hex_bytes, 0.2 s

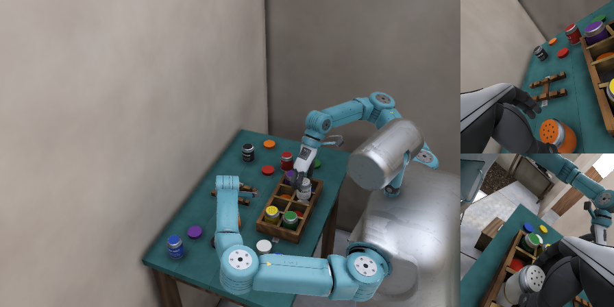R 177 1038 1112, 0 100 0, -66 0 -75, 43, tips 15 16 124, 21 75 125, 4 74 125. L -79 1060 1035, 0 100 0, 17 0 -99, 56, tips 15 -11 125, 21 -82 125, 4 -83 125. Base. Camera 2004, -5 62 78, 100 8 0

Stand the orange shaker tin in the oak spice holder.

7E67FF8BA7E780D800B4880080080080080080080080080080C80488E800800800683800800800800800800800800800800800800
